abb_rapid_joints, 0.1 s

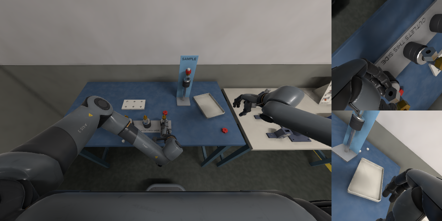R joints -19 94 -2 124 55 -42 47, 501 -400 223, 0 1 -100, 100 0 0, 43, tips 16 17 123, 26 77 124, 6 76 124, -13 40 67. L joints 70 20 -121 103 11 -89 -54, 491 5 91, 100 0 0, 0 -21 98, 27, tips 17 -26 123, 26 -71 125, 6 -67 123, -14 -43 57. Torso joints 798. Base. Head 0 52. Camera 125 0 696, 62 0 -79, 0 -100 0
T_ROB_R: MoveAbsJ [-19.1,93.6,-1.5,124.4,55.1,-41.7,46.6], vmax, fine, tool0;
T_ROB_R: g_MoveTo 42.6;
T_ROB_R: Set_thumb [16.5,17.3,123.4];
T_ROB_R: Set_index [26.3,76.6,124.3];
T_ROB_R: Set_middle [5.6,76.2,124.4];
T_ROB_R: Set_ring [-13.1,40.1,66.7];
T_ROB_L: MoveAbsJ [69.7,20.5,-120.9,102.8,10.8,-88.9,-54.1], vmax, fine, tool0;
T_ROB_L: g_MoveTo 26.6;
T_ROB_L: Set_thumb [16.9,-25.9,123.0];
T_ROB_L: Set_index [25.8,-71.4,124.6];
T_ROB_L: Set_middle [5.6,-66.5,123.5];
T_ROB_L: Set_ring [-13.5,-42.8,56.8];
Set_torso [797.7];
Set_base [0.0,0.0,0.0];
Set_head [0.0,51.9];

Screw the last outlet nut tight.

T_ROB_R: g_MoveTo 42.8;
T_ROB_R: Set_thumb [16.8,16.7,123.6];
T_ROB_R: Set_index [26.2,76.6,124.2];
T_ROB_R: Set_ring [-13.2,40.1,66.2];
T_ROB_L: MoveAbsJ [69.3,20.3,-121.1,103.6,10.5,-90.1,-53.8], vmax, fine, tool0;
T_ROB_L: g_MoveTo 39.8;
T_ROB_L: Set_thumb [16.7,-19.3,123.9];
T_ROB_L: Set_index [26.6,-77.5,124.8];
T_ROB_L: Set_middle [5.6,-73.7,124.6];
T_ROB_L: Set_ring [-13.6,-42.3,61.1];
Set_base [-0.1,0.1,0.0];
